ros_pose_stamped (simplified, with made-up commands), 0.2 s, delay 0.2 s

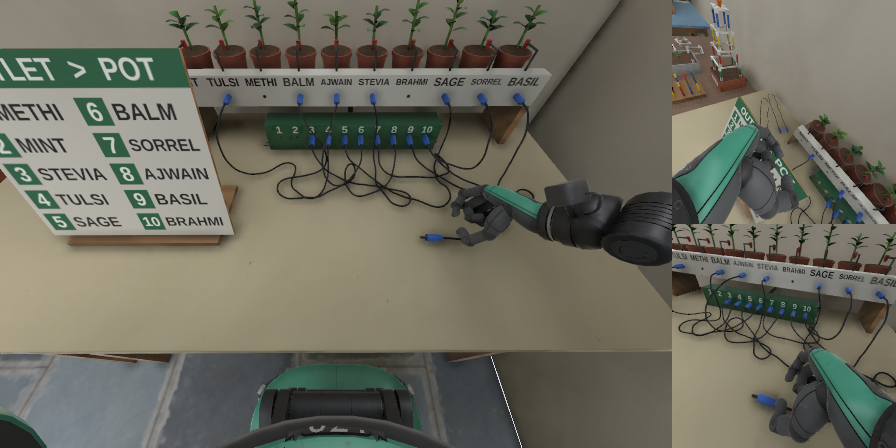R 421 -224 46, 4 52 -85, 100 -5 1, 15, tips 17 26 106, 17 68 107, 7 43 74, -10 40 66, -21 39 59. L 478 285 414, 59 -48 -65, -40 -87 28, 14, tips 17 -26 106, 17 -68 108, 6 -43 74, -10 -40 66, -21 -39 59. Base. Head 0 43. Camera 171 0 408, 57 0 -82, 0 -100 0
right_pose: {position: {x: 0.4208, y: -0.2235, z: 0.0455}, orientation: {x: -0.695, y: -0.666, z: -0.201, w: 0.182}}
right_gripper: {position: 0.0146}
right_thumb: {thumb_x: 0.0173, thumb_y: 0.0261, thumb_z: 0.1064}
right_index: {index_x: 0.0171, index_y: 0.0681, index_z: 0.1073}
right_middle: {middle_x: 0.0066, middle_y: 0.0434, middle_z: 0.0741}
right_ring: {ring_x: -0.0098, ring_y: 0.0402, ring_z: 0.0660}
right_little: {little_x: -0.0211, little_y: 0.0388, little_z: 0.0592}
left_pose: {position: {x: 0.4783, y: 0.2849, z: 0.4143}, orientation: {x: 0.898, y: -0.136, z: 0.360, w: 0.212}}
left_gripper: {position: 0.0145}
left_thumb: {thumb_x: 0.0169, thumb_y: -0.0261, thumb_z: 0.1064}
left_index: {index_x: 0.0171, index_y: -0.0678, index_z: 0.1079}
left_middle: {middle_x: 0.0061, middle_y: -0.0433, middle_z: 0.0743}
left_ring: {ring_x: -0.0101, ring_y: -0.0402, ring_z: 0.0658}
left_little: {little_x: -0.0215, little_y: -0.0393, little_z: 0.0594}
base: {forward: 0.0000, left: 0.0000, turn_left: 0.000}
head: {pan: 0.001, tilt: 0.750}

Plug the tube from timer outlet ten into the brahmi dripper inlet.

right_pose: {position: {x: 0.4164, y: -0.1980, z: 0.0086}, orientation: {x: -0.693, y: -0.668, z: -0.197, w: 0.186}}
right_gripper: {position: 0.0149}
right_thumb: {thumb_x: 0.0173, thumb_y: 0.0261, thumb_z: 0.1062}
right_index: {index_x: 0.0172, index_y: 0.0682, index_z: 0.1074}
right_middle: {middle_x: 0.0066, middle_y: 0.0433, middle_z: 0.0737}
right_ring: {ring_x: -0.0098, ring_y: 0.0402, ring_z: 0.0656}
right_little: {little_x: -0.0208, little_y: 0.0388, little_z: 0.0592}
left_pose: {position: {x: 0.4784, y: 0.2850, z: 0.4142}, orientation: {x: 0.898, y: -0.136, z: 0.360, w: 0.212}}
left_gripper: {position: 0.0149}
left_thumb: {thumb_x: 0.0169, thumb_y: -0.0262, thumb_z: 0.1064}
left_index: {index_x: 0.0171, index_y: -0.0681, index_z: 0.1079}
left_middle: {middle_x: 0.0061, middle_y: -0.0438, middle_z: 0.0737}
left_ring: {ring_x: -0.0101, ring_y: -0.0402, ring_z: 0.0657}
left_little: {little_x: -0.0213, little_y: -0.0395, little_z: 0.0594}
base: {forward: 0.0001, left: 0.0001, turn_left: 0.000}
